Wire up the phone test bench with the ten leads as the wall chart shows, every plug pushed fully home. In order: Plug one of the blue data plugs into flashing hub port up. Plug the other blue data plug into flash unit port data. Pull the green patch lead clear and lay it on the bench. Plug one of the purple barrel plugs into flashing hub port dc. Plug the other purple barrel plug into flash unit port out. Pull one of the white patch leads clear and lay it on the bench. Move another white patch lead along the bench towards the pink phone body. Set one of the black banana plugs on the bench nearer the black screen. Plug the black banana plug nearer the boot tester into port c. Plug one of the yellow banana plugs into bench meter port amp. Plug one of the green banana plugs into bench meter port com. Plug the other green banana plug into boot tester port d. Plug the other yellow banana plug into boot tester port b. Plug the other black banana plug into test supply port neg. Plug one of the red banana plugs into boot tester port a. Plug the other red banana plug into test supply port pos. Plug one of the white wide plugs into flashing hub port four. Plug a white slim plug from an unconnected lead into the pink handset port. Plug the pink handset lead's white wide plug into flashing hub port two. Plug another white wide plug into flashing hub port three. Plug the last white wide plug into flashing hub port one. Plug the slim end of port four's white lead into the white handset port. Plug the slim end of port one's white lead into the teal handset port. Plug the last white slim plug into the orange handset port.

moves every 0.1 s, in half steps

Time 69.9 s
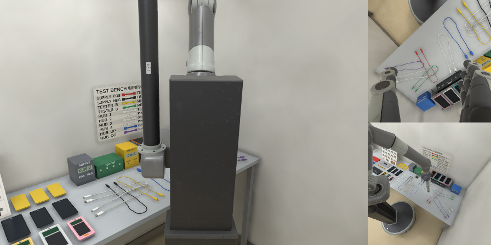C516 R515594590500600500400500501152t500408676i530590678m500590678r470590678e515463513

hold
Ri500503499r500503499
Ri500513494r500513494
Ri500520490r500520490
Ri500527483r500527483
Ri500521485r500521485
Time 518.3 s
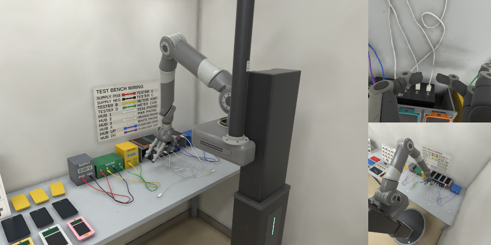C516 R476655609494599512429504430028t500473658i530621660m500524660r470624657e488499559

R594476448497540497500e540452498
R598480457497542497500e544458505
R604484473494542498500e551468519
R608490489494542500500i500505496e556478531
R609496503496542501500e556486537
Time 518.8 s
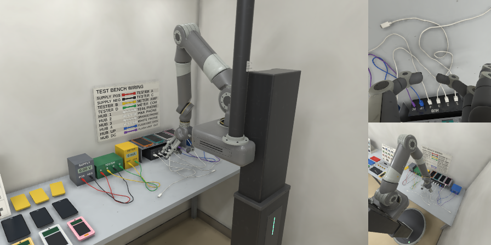C516 R505650601499600509407502464028t500473658i530624658m500524660r470624657e503488563

R609498512496542499500i500503497e558492540
R609498516496540499500e558496538
R609498518496540501500e555500535
R609500516496542501500e552502532
R609500518496542501500e548506529
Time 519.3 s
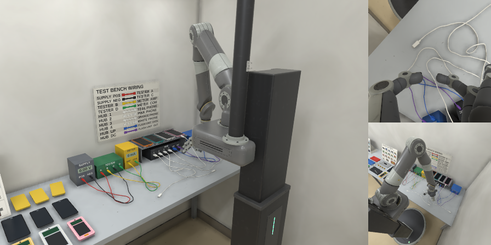C516 R535650605501600506400501504028t500473658i530625656m500524660r470624657e520486574

R605502527498542501500e538514530
R602504539498542501500e529522532
R592508551498540501500e520534536
R587512564498540501500e512544540
R580516574498542501500e514552543
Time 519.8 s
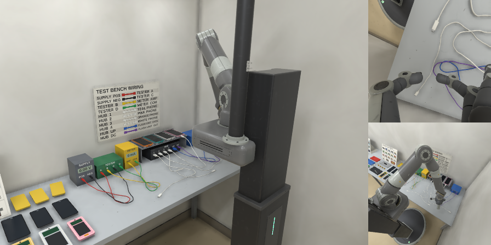C516 R562652619500600503410499543028t500473658i530625656m500524660r470624657e528494583

R575518579498542501500e518558544
R570522580499542502500e522562543
R564526581499540502500e528564542
R557532577499536502500
R546534568501530502500
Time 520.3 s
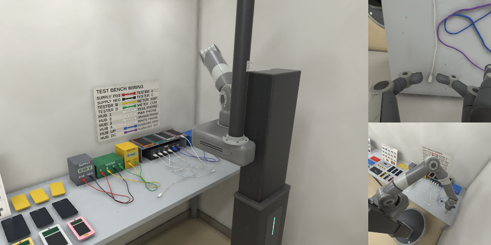C516 R580660640499600500432499573028t500473658i530625656m500524660r470624657e535512596

R528530551502520501500
R516520533502510501500
R506510516502504501500
hold
hold
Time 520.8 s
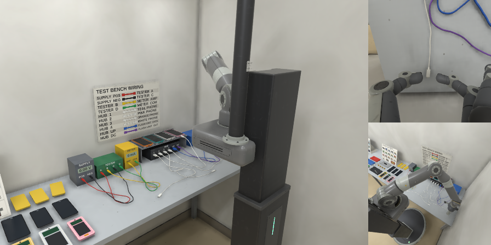C516 R584664647498600501438499578028t500473658i530625656m500524660r470624657e538521599

hold
hold
hold
R498512499t500505500m500495500
R499526498500498500500
R499538496500494500500t500505500
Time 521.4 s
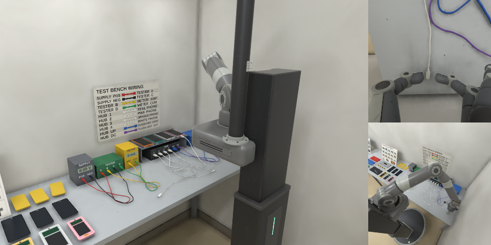C516 R583666646498600501437498578022t500476658i530625656m500521660r470624657e539523600

R499544498t500501499i500498501m500498499r500499501
R499542496501498498500t500501500i500500501m500499500r500501500
R501530498t500499499i500500501m500497499r500500501
R500514500t500502499i500497503m500494498r500495504
Rt500501500i500500501m500500501r500499500
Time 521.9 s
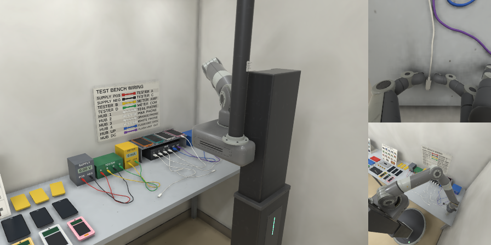C516 R583675646499600501435499576015t500478657i530624658m500517659r470623659e539529602

Ri500501499m500502501r500503497
Ri500503497r500503497
Rt500503501m500496500r500505495
R498502499t500505500
Rm500495500
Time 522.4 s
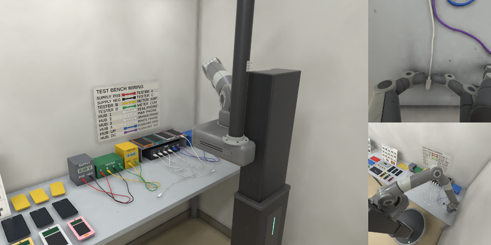C516 R583675646499600501435499576011t500481658i530624657m500515660r470619662e539529602

R498502499t500504500m500495500
Rt500503500m500495500
Rt500503500m500495500
Rt500504500m500496500
hold
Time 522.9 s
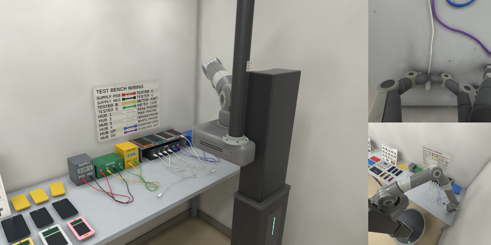C516 R583675646499600501435499576000t500486657i530624657m500508660r470619662e539529602

Rt500504500
Rt500499500m500498499r500505495
Rt500501499i500497503m500495498r500503497
Rt500502499i500493506r500501500
Ri500493506m500495498r500499501
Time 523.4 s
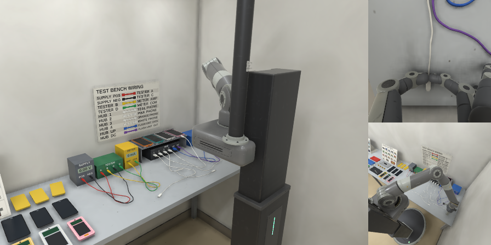C516 R583675646499600501435499576000t500487657i530623658m500507660r470619662e539529602

Ri500494505m500495497r500497502
Rt500503499i500492506m500494497r500495504
Rt500504498m500493496r500493505
Ri500492506m500492496r500492506
hold
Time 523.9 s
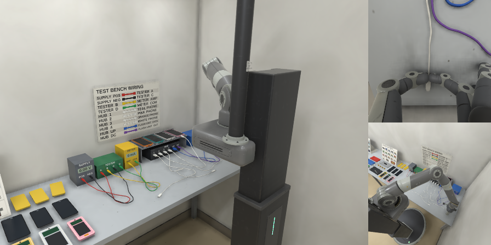C516 R583675646499600502435498576000t500487658i530616665m500507660r470616664e540529602

Rt500505498i500492506r500492506
R503496497
R503488497
R501480496
R500474500
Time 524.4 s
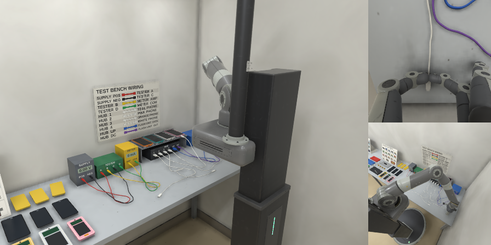C516 R583673646499600502435498576000t500487658i530609669m500507660r470609669e539527601

R500468500
R500468500
R500472500
R500480500
hold
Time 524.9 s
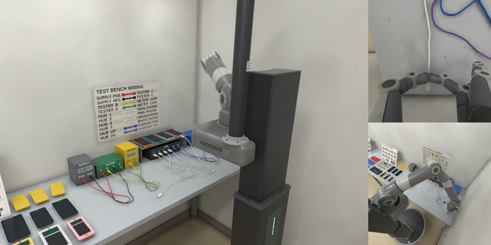C516 R583665646499600501435498576000t500487658i530608670m500507660r470608670e537521599

hold
hold
hold
R497484495500496500500t500506496m500490494e507482496
R494466490499492502500t500509495i500501499m500486491r500501499e503464488
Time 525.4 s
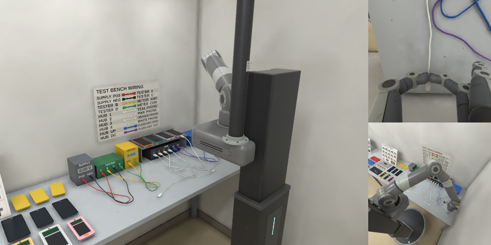C516 R583662645499600501434498575000t500487658i530608670m500507660r470608670e538520599

R492446483499484502500e495450480
R488430476498474501500i500500499m500485491r500500499
R479416468498468501500
R469412459496464501500
R457418452496462501500t500509494i500505497r500505497
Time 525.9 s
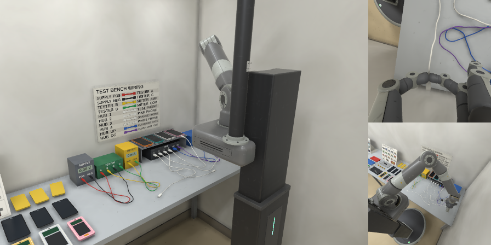C516 R578644638498600499417498556000t500487658i530602674m500507661r470602674e534501590

R448428445496462501500
R441436441494462500500
R437442440494460500500e471438437
R429452438494460500500e473442435
R422462441494462500500
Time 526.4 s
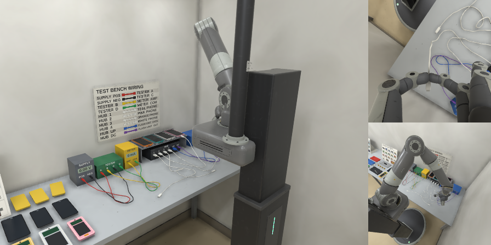C516 R559625620498600495402499518000t500487658i530608671m500507661r470608671e526482572

R415474445494462498500
R408484447494462498500
R404496455496462499500
R403506467496462499500e468494465
R401516491494462498500e463510484
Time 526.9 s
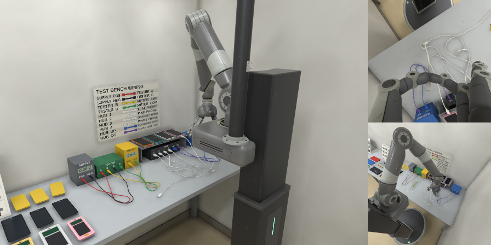C516 R533623608503600491402501481000t500487658i530608671m500507661r470608670e515476557

R403524514494462498500e453528504
R411534539496462499500
R419540556496462501500
R428544564498462499500
R435548568498462499500
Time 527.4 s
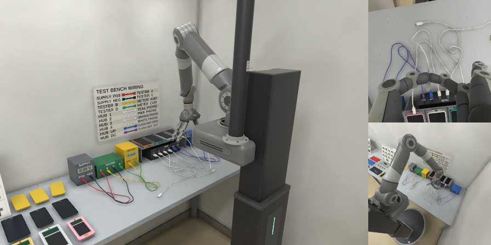C516 R510634621508599489416501446000t500487658i530608670m500507661r470608670e502489563

R437552568498462499500
R441554569501464498500e477574542
R446548566500474500500
R449538561502486501500
R461526546502494501500
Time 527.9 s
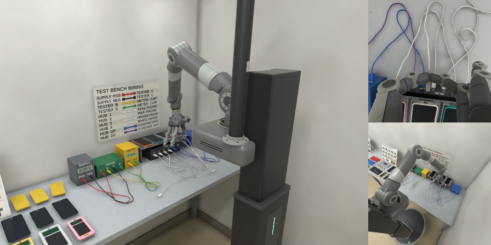C516 R494647639513599490432501427000t500487658i530608670m500507661r470608670e495509574

R474514530
R488504515
hold
R500500500
hold
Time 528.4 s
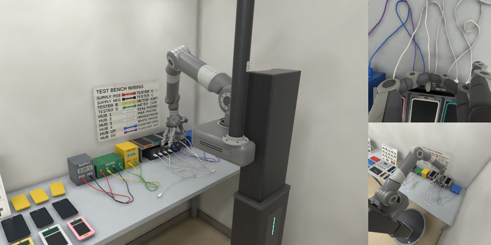C516 R492648642512599490432501427000t500487658i530608670m500507661r470608670e494514576

R499500502502500501500
R496500509506496491500
R490500514508494484500
R486502513508494484500
R491502512508494486500
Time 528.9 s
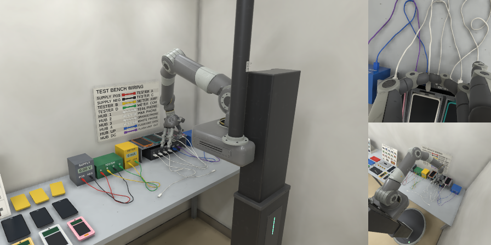C516 R490648645521598496435511425000t500487658i530608670m500507661r470608670e489518573

R495500511506496491500e473520483
R494502507e482516489
R495502505e493508496
hold
hold
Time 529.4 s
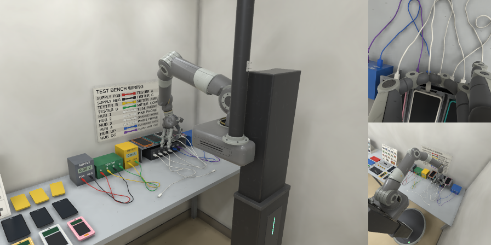C516 R489648647525597499437515424000t500487658i530608670m500507661r470608670e485521570

hold
hold
R498500499498500499500
R498500501
R498502501
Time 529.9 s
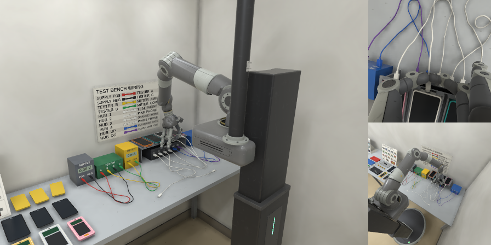C516 R489649647525597498437515424000t500487658i530608670m500506661r470608670e485522571

R497502503
R495502503
R493500502t500507496m500489493
R487498503t500508495m500488492
R481496501t500509495m500486491
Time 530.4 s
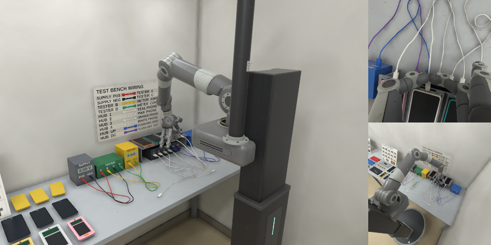C516 R488649647525597498437515424000t500487658i530608670m500506661r470608670e485522571

Rt500510494m500485490
hold
R489500503
hold
hold
R488500505501496502500
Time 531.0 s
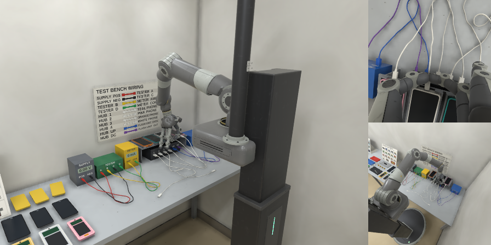C516 R487648647525597498437515424000t500487658i530608670m500506661r470608670e484523571

R486500507505494505500
R483498508506494508500
R484498506506496508500
R481498510
R477496510501496504500
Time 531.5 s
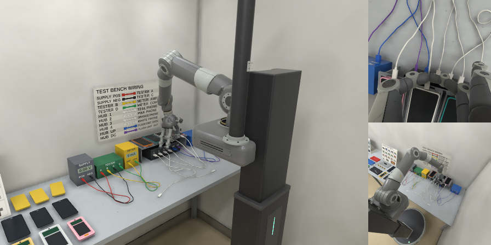C516 R487649647521598502439515423000t500487659i530608670m500506661r470608670e485520570

R474496512
R474496512501498502500
hold
hold
R483496504t500508494i500502499m500488491r500502499
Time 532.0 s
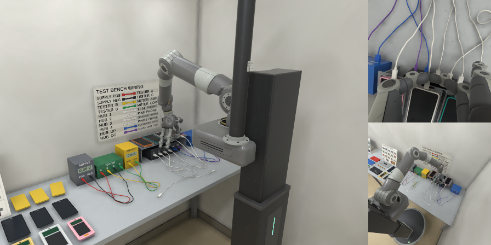C516 R487649647521598502439515422000t500487659i530608670m500506661r470608670e485520570

R491496496t500499498i500505496m500500496r500505496
R493498494t500490499i500513490m500513499r500513490
R495498497t500487501i500513490m500518500r500513490
R499498498t500486501i500512491r500512491
R503496497t500492500i500506495r500506495
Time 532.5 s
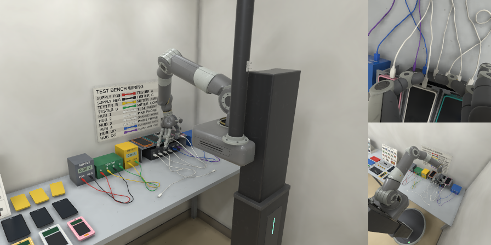C516 R486648646520598503439515422025t500474659i530620661m500523660r470620661e484518568

R505486489t500497499i500505495r500505495
R510476476i500504496r500504496
R513468452500498500500
R515464427500492500500t500501500
R515470411499478502500
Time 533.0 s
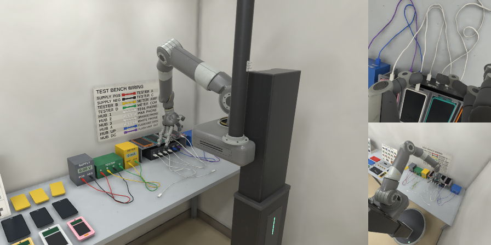C516 R489640633519598504443515419028t500473657i530624657m500524660r470624657e484507560

R515480403497464503500
R512490404497456503500e512438447
R506496404497452503500e510448447
R498502402495452505500e510456453
R494508403495452505500e517460467
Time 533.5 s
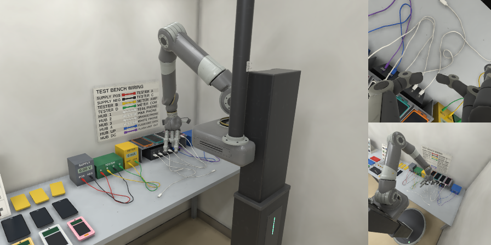C516 R490639606512599509483511402027t500473657i530624657m500524660r470624657e487490546

R491514407495452503500
R486518410495450503500e513476481
R482520409493450502500
R482518409493452502500
R482520409493452502500e510488494
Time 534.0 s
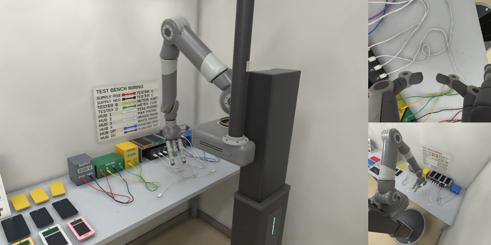C516 R486644580505600508531506405027t500473657i530624657m500524660r470624657e491483540

R484520409493452502500e507492498
R483520407493452502500e502496499
R482520409493452502500e498500499
R482522411492452500500
R482526411492452500500
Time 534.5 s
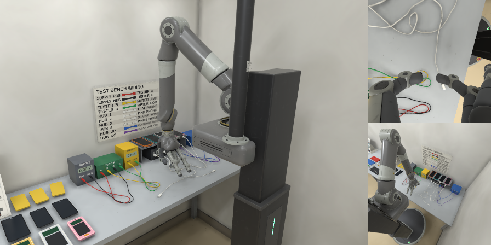C516 R481649557501600504567502426027t500473657i530624657m500524660r470624657e490483538

R481532413494452500500
R480536418494454500500
R480540427494460498500
R481538437494466498500
R485532453496478499500
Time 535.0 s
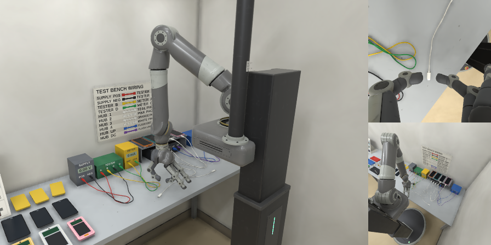C516 R476660535502600500592498460027t500473657i530624657m500524660r470624657e480492535

R491522471498488499500
R495510486
R499502496
hold
hold
